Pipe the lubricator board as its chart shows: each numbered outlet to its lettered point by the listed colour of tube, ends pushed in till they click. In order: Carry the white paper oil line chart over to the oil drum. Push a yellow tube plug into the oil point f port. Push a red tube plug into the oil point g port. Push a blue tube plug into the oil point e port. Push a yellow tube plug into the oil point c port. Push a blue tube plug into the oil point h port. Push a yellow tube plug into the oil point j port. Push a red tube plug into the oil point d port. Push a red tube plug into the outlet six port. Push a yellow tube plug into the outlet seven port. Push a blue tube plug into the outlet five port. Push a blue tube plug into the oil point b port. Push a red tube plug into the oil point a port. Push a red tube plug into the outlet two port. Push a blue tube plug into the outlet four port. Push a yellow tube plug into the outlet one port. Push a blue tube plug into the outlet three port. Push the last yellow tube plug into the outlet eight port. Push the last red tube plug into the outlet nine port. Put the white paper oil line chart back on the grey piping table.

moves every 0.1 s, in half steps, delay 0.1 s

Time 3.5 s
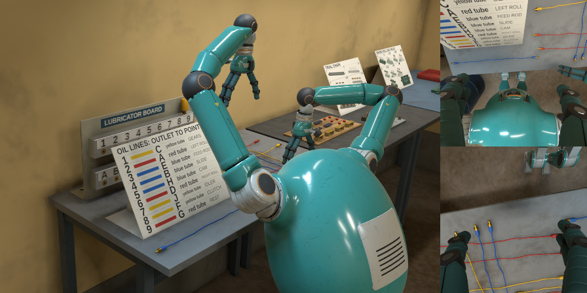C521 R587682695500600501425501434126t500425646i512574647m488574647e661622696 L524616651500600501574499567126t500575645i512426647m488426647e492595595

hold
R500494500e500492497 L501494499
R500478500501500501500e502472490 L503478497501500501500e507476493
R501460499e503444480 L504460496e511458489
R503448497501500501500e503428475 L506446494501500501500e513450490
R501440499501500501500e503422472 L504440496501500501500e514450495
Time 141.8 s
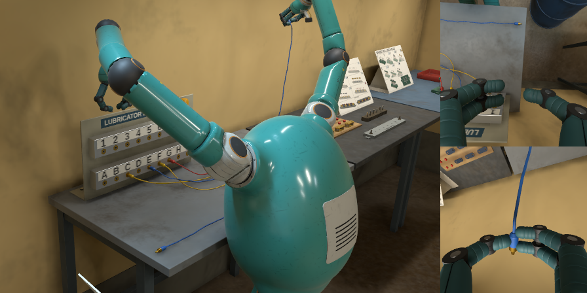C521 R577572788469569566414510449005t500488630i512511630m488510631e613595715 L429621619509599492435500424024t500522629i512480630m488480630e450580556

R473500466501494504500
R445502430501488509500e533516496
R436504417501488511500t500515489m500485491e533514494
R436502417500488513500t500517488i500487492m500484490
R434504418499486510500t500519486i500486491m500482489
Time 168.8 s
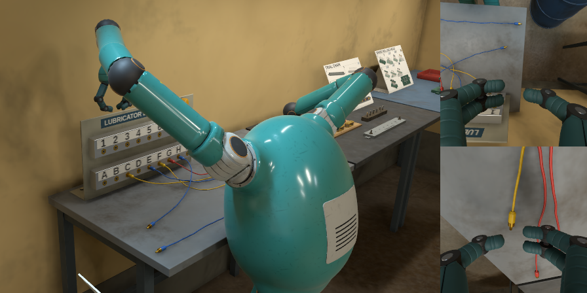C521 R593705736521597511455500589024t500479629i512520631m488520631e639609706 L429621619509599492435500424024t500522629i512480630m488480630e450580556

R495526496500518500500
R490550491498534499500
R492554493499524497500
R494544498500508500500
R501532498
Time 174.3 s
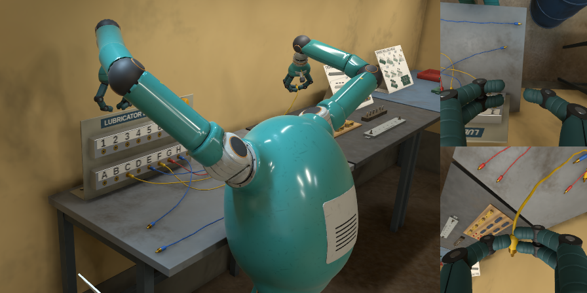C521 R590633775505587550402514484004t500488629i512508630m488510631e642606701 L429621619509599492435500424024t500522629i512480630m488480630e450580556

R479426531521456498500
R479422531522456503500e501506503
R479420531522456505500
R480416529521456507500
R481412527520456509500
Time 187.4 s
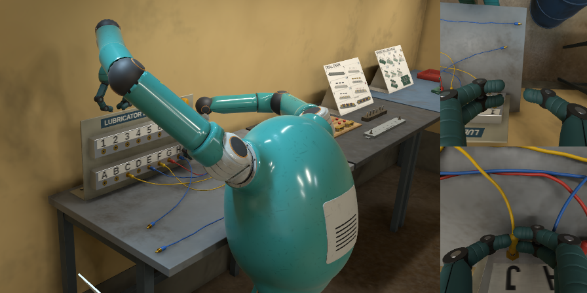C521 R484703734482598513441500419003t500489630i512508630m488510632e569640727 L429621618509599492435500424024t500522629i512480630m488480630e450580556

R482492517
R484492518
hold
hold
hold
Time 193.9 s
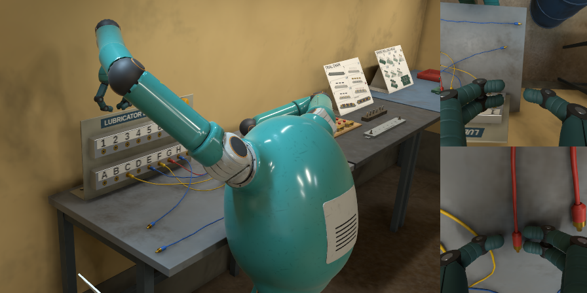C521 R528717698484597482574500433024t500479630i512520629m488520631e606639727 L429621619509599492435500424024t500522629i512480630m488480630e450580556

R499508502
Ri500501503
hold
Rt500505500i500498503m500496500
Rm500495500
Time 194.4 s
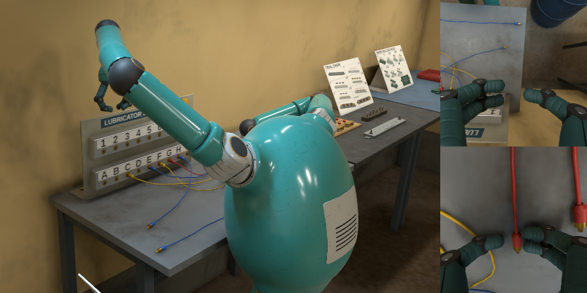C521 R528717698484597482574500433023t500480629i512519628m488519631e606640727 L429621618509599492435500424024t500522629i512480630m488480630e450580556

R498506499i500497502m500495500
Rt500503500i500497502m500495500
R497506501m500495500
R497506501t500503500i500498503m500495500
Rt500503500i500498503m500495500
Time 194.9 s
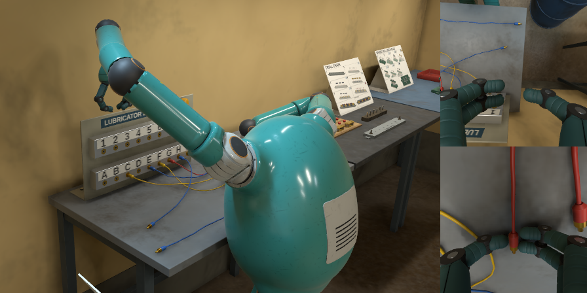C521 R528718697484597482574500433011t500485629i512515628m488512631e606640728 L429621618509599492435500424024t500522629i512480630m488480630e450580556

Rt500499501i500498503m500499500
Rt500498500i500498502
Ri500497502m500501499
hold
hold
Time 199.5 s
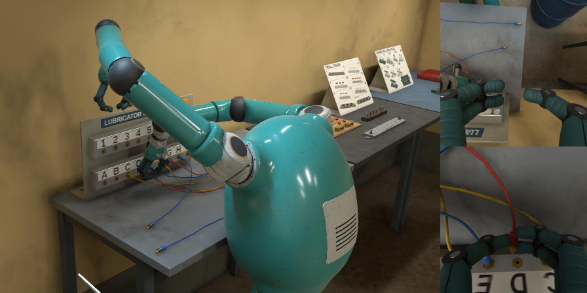C521 R448702679481597517433500426005t500488630i512511630m488510631e527641701 L429621619509599492435500424024t500522629i512480630m488480630e450580556

hold
hold
hold
hold
R484502510499488497500
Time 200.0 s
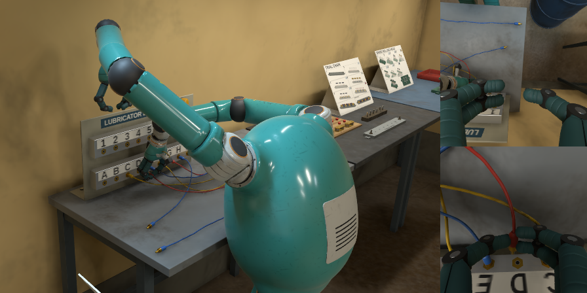C521 R448702679481597517433500425005t500488630i512511630m488510631e527641701 L429621619509599492435500424024t500522629i512480630m488480630e450580556

R471506520497478495500
R471504520497482497500
R476502515498492499500
R483500513
R489500509
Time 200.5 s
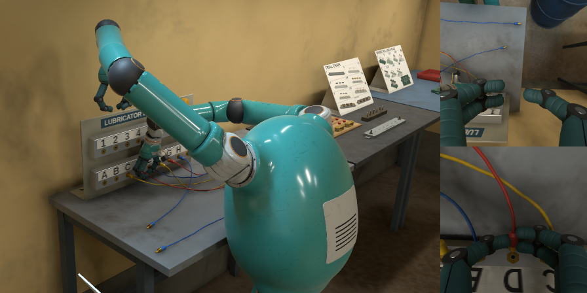C521 R443703683482598513442500418005t500488630i512511630m488510631e525642698 L429621619509599492435500424024t500522629i512480630m488480630e450580556

R488500511
R486500512
Rt500515490i500488494m500486492
Rt500517488i500487492m500485491
Rt500519486i500485491m500483489
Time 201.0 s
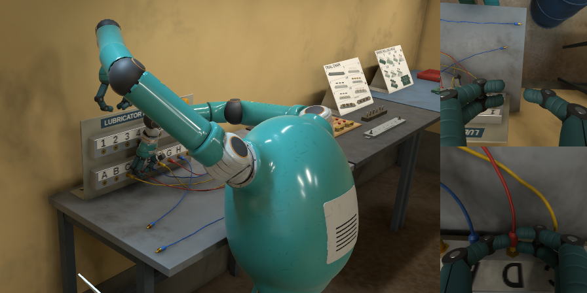C521 R441703685482598512443500418005t500488630i512511630m488510631e523642696 L430621618509599492435500424024t500522629i512480630m488480630e450580556

hold
hold
Ri500484491
hold
R491498510
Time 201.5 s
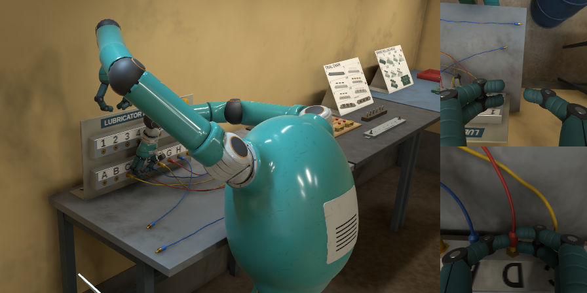C521 R441703685482598513443500418005t500488630i512511630m488510631e523642696 L430621618509599492435500424024t500522629i512480630m488480630e450580556

R487496515
R482496517
R479496520
R481496519
hold
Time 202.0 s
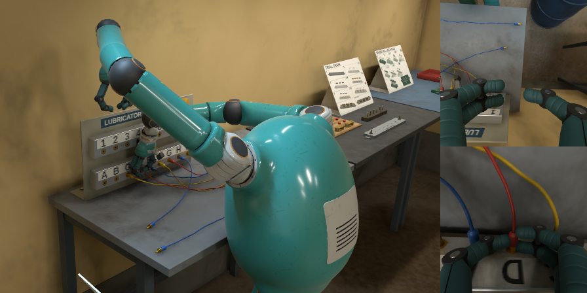C521 R439703686483598512443500418005t500488630i512510630m488510631e522642694 L430621618509599492435500424024t500522629i512480630m488480630e450580556

hold
hold
R496498507e502490507
R504500499
R507500498
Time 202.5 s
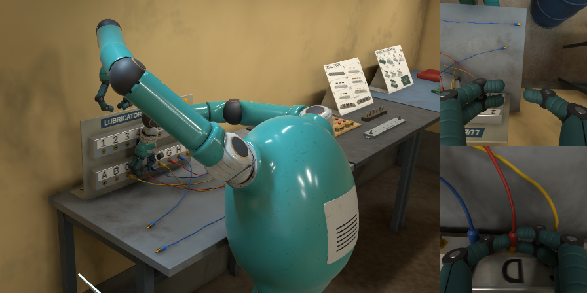C521 R439703686482598512443500418005t500488630i512510630m488510631e522641695 L430621618509599492435500424024t500522629i512480630m488480630e450580556

hold
Rt500518487i500486492m500484490
Rt500520485i500484490m500482488
Ri500485491
R500500500t500514490i500490494m500488492
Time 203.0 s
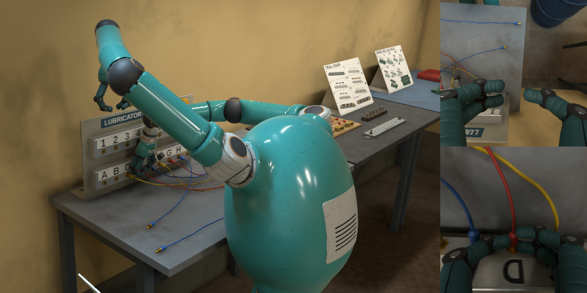C521 R440703686482597513442500418005t500488630i512510630m488510632e523641696 L429621619509599492435500424024t500522629i512480630m488480630e450580556

R497500503t500502497i500500498m500499497
Rt500493500i500507500m500507499
Rt500492501i500508501m500508500
Rt500492501i500507501m500508500
Rt500497500m500504500
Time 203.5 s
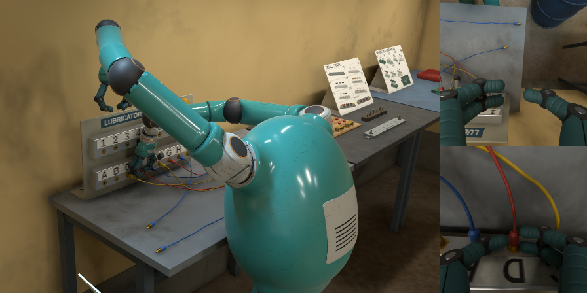C521 R439703687482598513442500418018t500482630i512517630m488516631e523641696 L429621619509599492435500424024t500522629i512480630m488480630e450580556

R505498497t500497500m500503500
R521488488500502500500i500501500
R542478480500506500500
R571472481500516500500t500499500
R594474488498528499500
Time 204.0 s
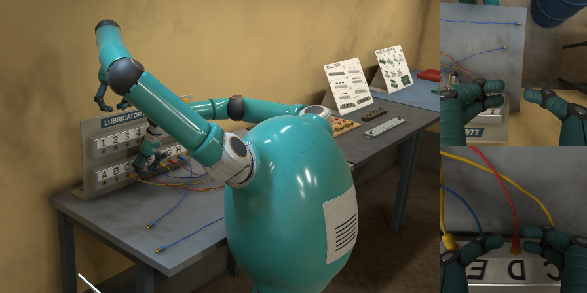C521 R448698683482597515438500422024t500479630i512520631m488520631e528639703 L429621619509599492435500424024t500522629i512480630m488480630e450580556

R603484508498540499500
R605496527499550497500e562490556
R605502538499554497500
R602504541499554497500
R602506543499556497500
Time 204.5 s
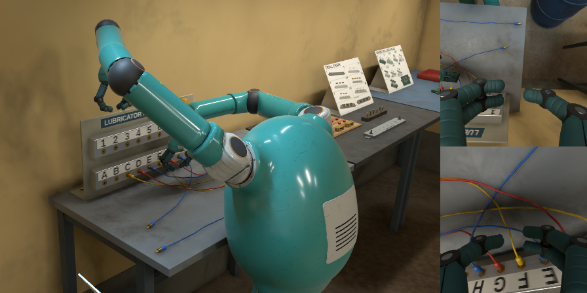C521 R473696689488597520412499452025t500478630i512520631m488520631e542637715 L429621619509599492435500424024t500522629i512480630m488480630e450580556

R601506545501556498500
R601506545501554498500
R599506544499554497500
R599506544499554497500
R600506543501554498500e586488521
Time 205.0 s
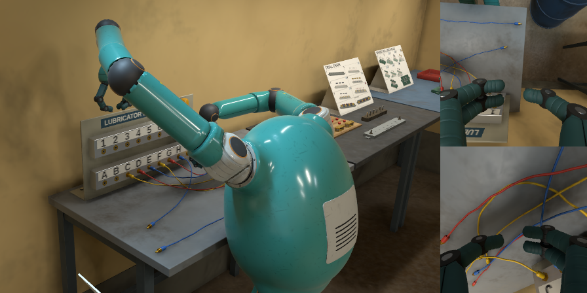C521 R501698701500597523400500502025t500478630i512520631m488520631e563637725 L429621619509599492435500424024t500522629i512480630m488480630e450580556

R600504542501554498500
R599504544501554498500
R599508544501554498500
R597510544501554498500
R592524540501550498500
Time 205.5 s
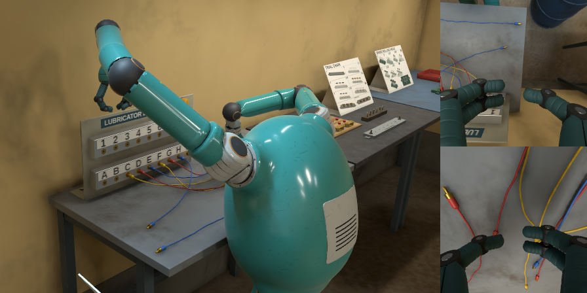C521 R532700714513597520417500555025t500478630i512520631m488520631e593633729 L429621619509599492435500424024t500522629i512480630m488480630e450580556

R579536534500542500500
R546526521500526500500
R514508509
hold
hold
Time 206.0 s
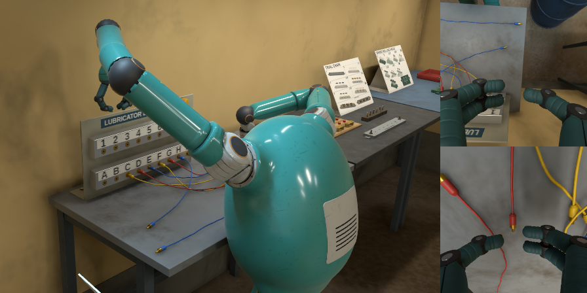C521 R543705719517597517430500571025t500478630i512520631m488520631e604632728 L429621619509599492435500424024t500522629i512480630m488480630e450580556

R501532498500506500500
R501560498500512500500
R501558498
R500538500500502500500e491514501
R500524500
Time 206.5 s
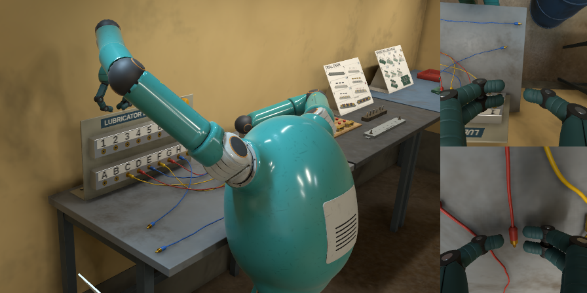C521 R543715719518597516434500575025t500478630i512520631m488520631e602638728 L429621619509599492435500424024t500522629i512480630m488480630e450580556

R501516498
R501512498
Ri500502503
hold
Rt500501500i500503504
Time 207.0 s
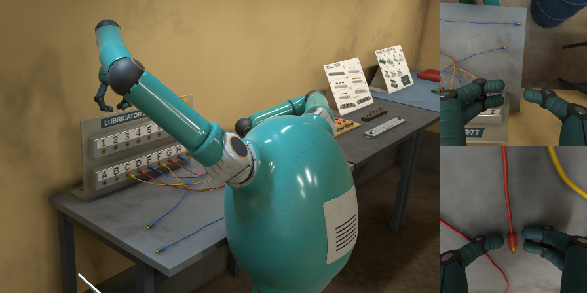C521 R543717719517597517434499575024t500478629i512518628m488520631e602638728 L429621619509599492435500424024t500522629i512480630m488480630e450580556

R503508497t500504501i500499504m500496500
R504508493t500505501i500498503m500495500
R507508492m500495500
Rt500503500i500497502m500495500
R506508496t500503500m500495500
Rt500503500i500497502m500495500
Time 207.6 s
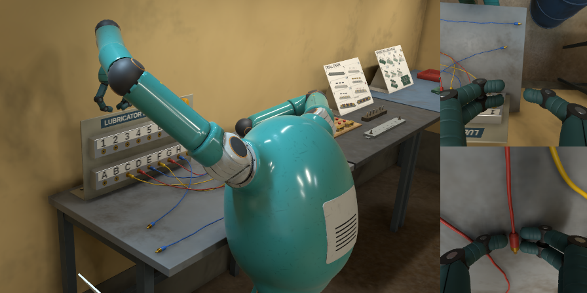C521 R543717718517597517434499575014t500484629i512516628m488515631e602638728 L429621619509599492435500424024t500522629i512480630m488480630e450580556

Rt500503500m500495500
Rt500498500i500498502m500500499
Ri500498502m500501499
Ri500498502
hold
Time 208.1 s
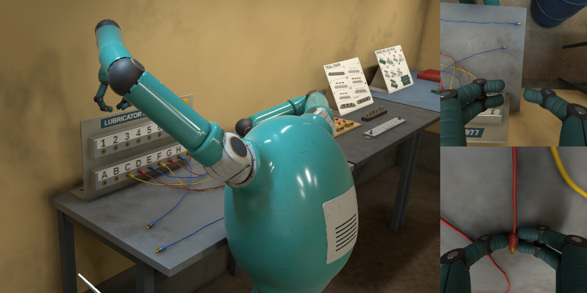C521 R543717718517597517434499575011t500485629i512513628m488512630e602638728 L429621619509599492435500424024t500522629i512480630m488480630e450580556

Ri500498502
hold
Ri500501502
Rt500508497i500498500m500495498
Rt500515492i500492497m500489494
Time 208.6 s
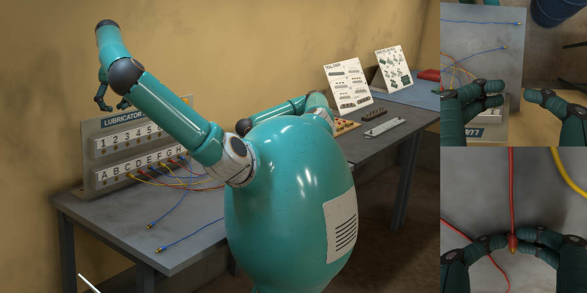C521 R543717718517597517434499575011t500484629i512511628m488512630e602638728 L429621619509599492435500424024t500522629i512480630m488480630e450580556

R505508497499500497500t500518488i500487494m500485491
hold
Rt500517489i500486494m500485491
hold
hold
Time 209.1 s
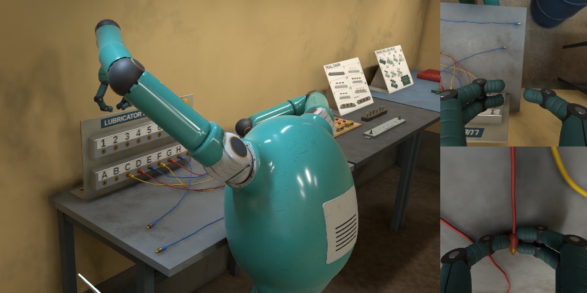C521 R543717718517597516434499575006t500488628i512511628m488511630e602638728 L429621618509599492435500424024t500522629i512480630m488480630e450580556

hold
R503504497
R499484496499496497500
R489460494499490497500
R463434490501476498500m500485492
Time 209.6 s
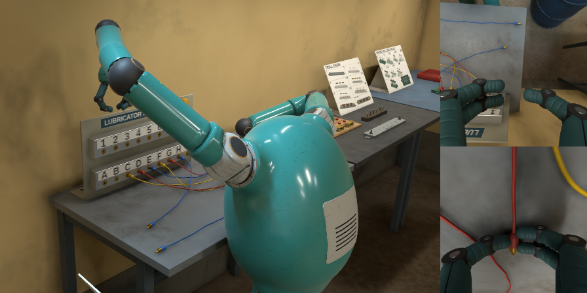C521 R544716718518597516433500574005t500488628i512511629m488511630e602638728 L429621619509599492435500424024t500522629i512480630m488480630e450580556

R441424481501462498500t500513492i500489495m500487494
R424430476500450500500i500490495m500488494
R416442475500444500500
R411446476500442500500
R411446476500442500500e422480494
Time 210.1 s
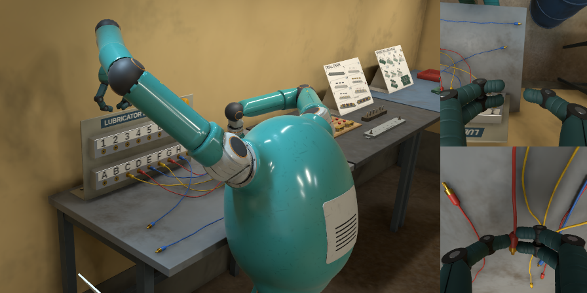C521 R527698713511597522411500545005t500488629i512510629m488510631e589634729 L429621619509599492435500424024t500522629i512480630m488480630e450580556

R412448474502442501500
R412448474502442501500
R412446474500442500500
R409446475500442500500
R409448475501442503500
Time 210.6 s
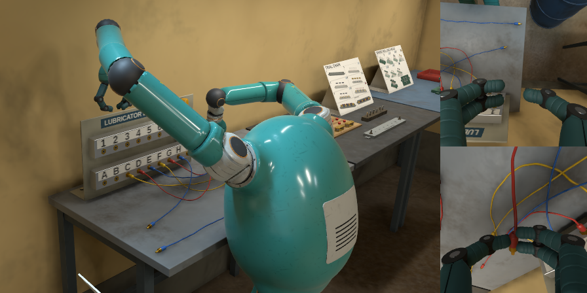C521 R500682705497597524401501486005t500488629i512510629m488510631e565628726 L429621619509599492435500424024t500522629i512480630m488480630e450580556

R410448473501440503500
R411450476502440501500
R411458478500444500500
R411488488499450502500
R420518500501458503500t500514491i500489495m500487493
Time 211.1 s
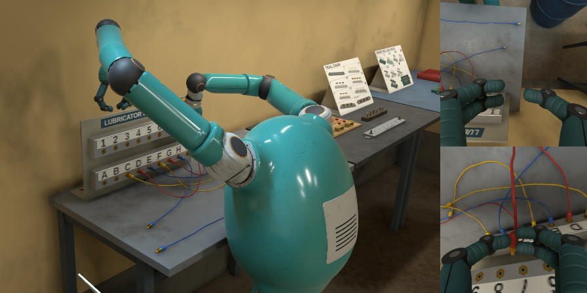C521 R474669698485597519423500436005t500488629i512510629m488510631e549624718 L429621619509599492435500424024t500522629i512480630m488480630e450580556

R453522504502476501500t500516489i500487493m500485492
Rt500518487i500486492m500484490
Rt500518488
Rt500515491i500489494m500487493
Rt500514491
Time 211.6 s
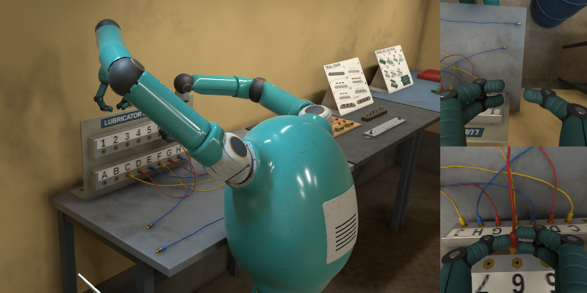C521 R466672699482597517434500425005t500488629i512510630m488510631e545626716 L429621619509599492435500424024t500522629i512480630m488480630e450580556

hold
R500502500
R500502500
hold
hold
R485500508495488496500
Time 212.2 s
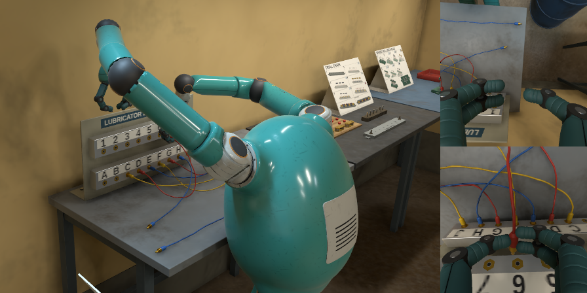C521 R466672699481597517433500425005t500488629i512510630m488510631e545626717 L429621619509599492435500424024t500522629i512480630m488480630e450580556

R474500517494478492500e483496488
R472502521496484494500e481494488
R477500518499492497500
R486500512
R489498509
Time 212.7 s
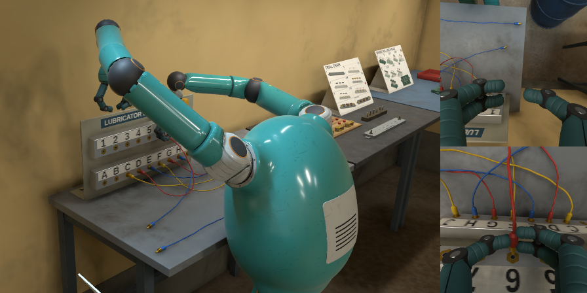C521 R460672703484598511443500418005t500488629i512510630m488510631e541626714 L429621619509599492435500424024t500522629i512480630m488480630e450580556

R488500511
R488500511
R491500508t500515490i500488494m500486492
Rt500517488i500487492m500485490
Rt500518486i500485491m500483489
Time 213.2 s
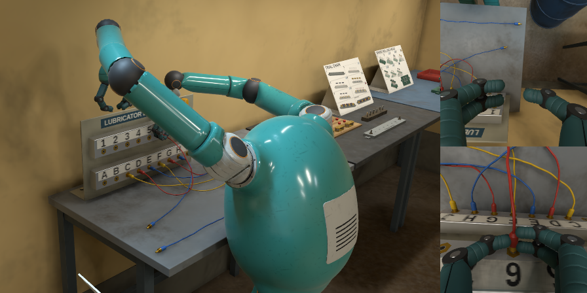C521 R458673705484598511443500418005t500488630i512510630m488510631e540626713 L430621618509599492435500424024t500522629i512480630m488480630e450580556

Rt500519486i500484491m500482489
R496498505
R491498508
R487498513
R482496515
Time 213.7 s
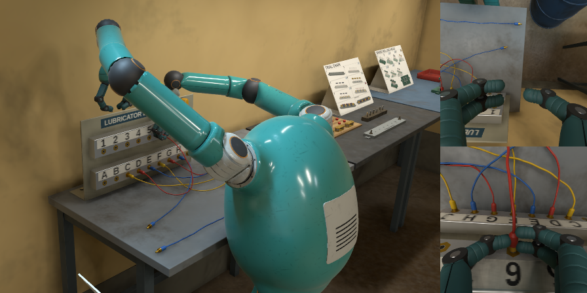C521 R458673705485598511443500418005t500488630i512510630m488510631e539626712 L430621618509599492435500424024t500522629i512480630m488480630e450580556

R481496519
R485496514
hold
hold
hold
R496498507
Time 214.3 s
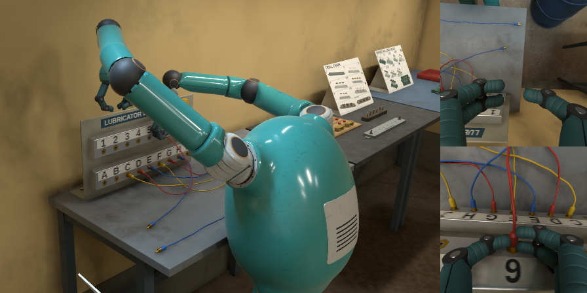C521 R457672706485598511443500418005t500488630i512510630m488510631e538626711 L430621618509599492435500424024t500522629i512480630m488480630e450580556

R504498499
R504498499
R504500499
Rt500519486i500485491m500483489
hold
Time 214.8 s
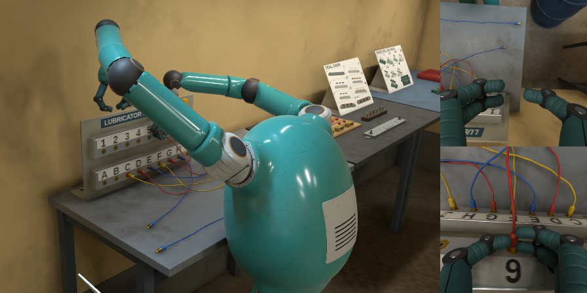C521 R457672706484598512443500418005t500488630i512510630m488510632e539626712 L429621619509599492435500424024t500522629i512480630m488480630e450580556

Ri500484490
R499498502t500514490i500490494m500488492
R497498503t500502497i500500498m500499497
R496498505t500493500i500507500m500507499
Rt500492501i500508500m500508499
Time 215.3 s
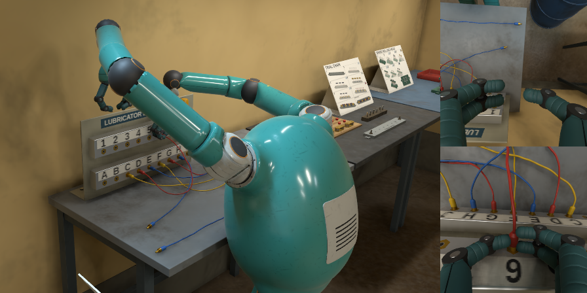C521 R457672706484598511443500418007t500488629i512512630m488511631e539626712 L430621618509599492435500424024t500522629i512480630m488480630e450580556

Rt500492501i500507501m500508500
R500502500t500497500m500504500
R503498497t500498499i500503500m500504500
R520486490500502500500i500501500m500503501
R543472484500504500500t500499500m500501500
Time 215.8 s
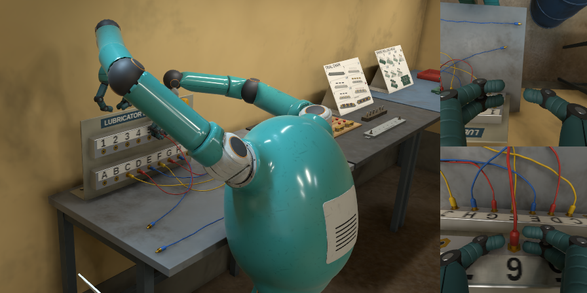C521 R458671705484598512442500418024t500480629i512520631m488520630e540625713 L429621619509599492435500424024t500522629i512480630m488480630e450580556

R568458499500510500500
R584452519498518499500
R589454543498524499500e578472538
R585462563500526500500
R579468574500526500500
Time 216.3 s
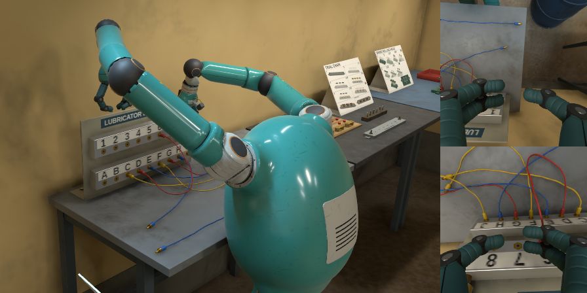C521 R479659713485598515429500429024t500479629i512520631m488520630e558619722 L429621619509599492435500424024t500522629i512480630m488480630e450580556

R576474579501528498500
R575482581501528498500
R577488581500528500500
R579496582500528500500e577494510
R575504581500528500500e570494506
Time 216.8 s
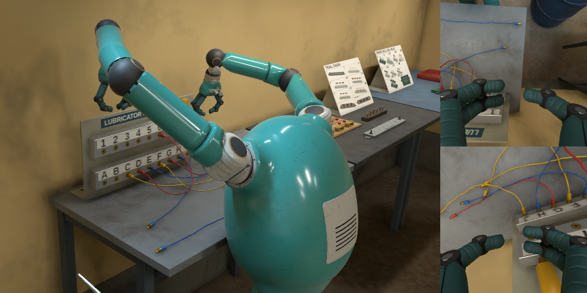C521 R499655732489598518415500448024t500479629i512520631m488520630e575618727 L429621619509599492435500424024t500522629i512480630m488480630e450580556

R574512583502528501500
R575522581503528499500
R573524580503526499500
R574530578502526501500
R572538576502526501500
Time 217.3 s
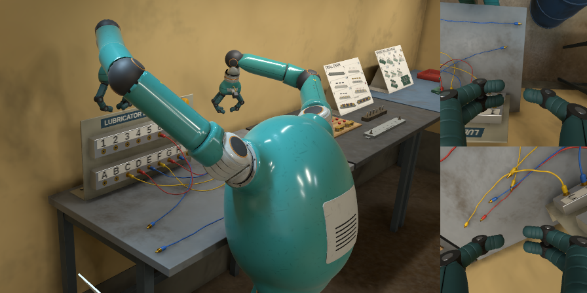C521 R520660755494598521404500472024t500479629i512520631m488520630e593619728 L429621619509599492435500424024t500522629i512480630m488480630e450580556

R569544574500526500500
R569552574500526500500
R567554572502524501500e533508496
R566558569503522499500e527508496
R563560566503522499500
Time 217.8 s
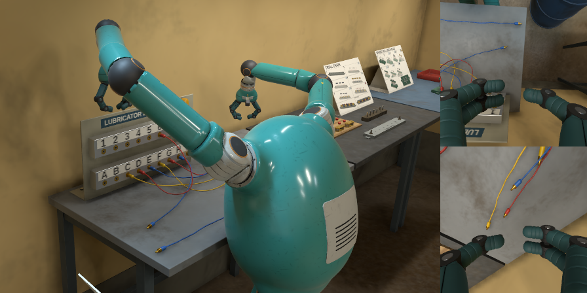C521 R539673775499597523400500496024t500479629i512520631m488520630e605622727 L429621619509599492435500424024t500522629i512480630m488480630e450580556

R561566566502524501500
R561568566502522501500
R559572565502522501500
R556574562502520501500
R551580556503518499500
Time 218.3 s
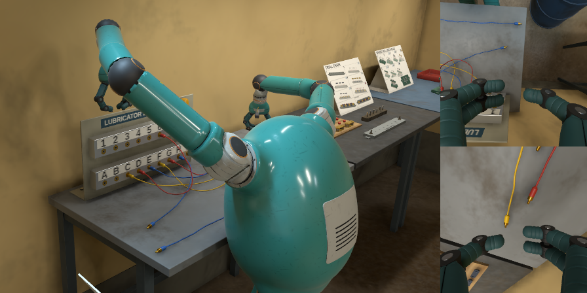C521 R556692793504597523401500517024t500479629i512520631m488520630e607628727 L429621619509599492435500424024t500522629i512480630m488480630e450580556

R544578548503516499500
R527550528
R508514507502504501500
R500498500
hold
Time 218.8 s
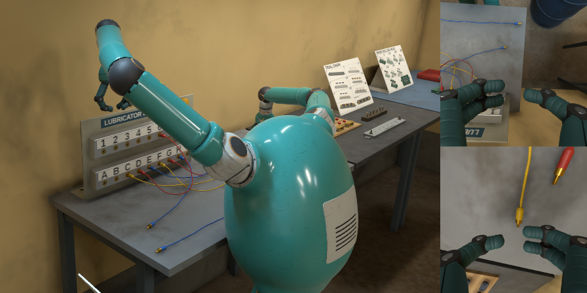C521 R564705801506597523404500527024t500479629i512520631m488520630e604636728 L429621619509599492435500424024t500522629i512480630m488480630e450580556

R496506499500502500500
R485530493500514500500
R475552488500526500500
R480554489500520500500e472520503
R493542496e485514501
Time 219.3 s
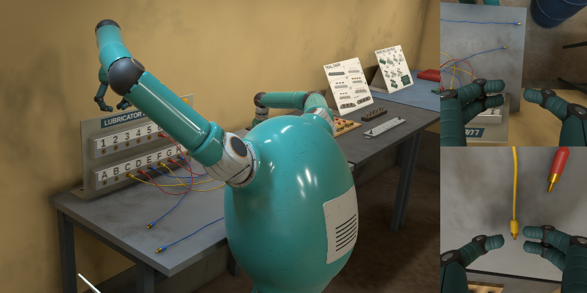C521 R560714799510597522408500539024t500479629i512520631m488520630e599640729 L429621619509599492435500424024t500522629i512480630m488480630e450580556

R498528499
R503520499
R501512498
Ri500501502
Ri500502503
